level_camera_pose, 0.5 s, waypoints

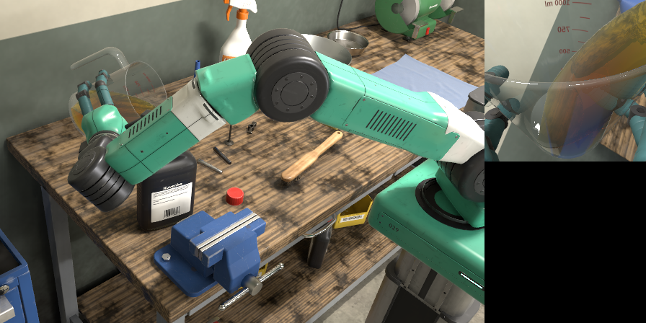R -177 545 841, -13 13 98, 54 84 -4, 111, tips 18 -60 147, 18 67 147, -18 61 147, -18 -56 147. Camera 804, 7 61 79, 99 -12 0
R456636460487513598554584496111t500500500i500500500m500500500r500500500

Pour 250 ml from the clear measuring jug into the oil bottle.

R456636460487513598554584496096t500533499i499454502m499451496r499549493
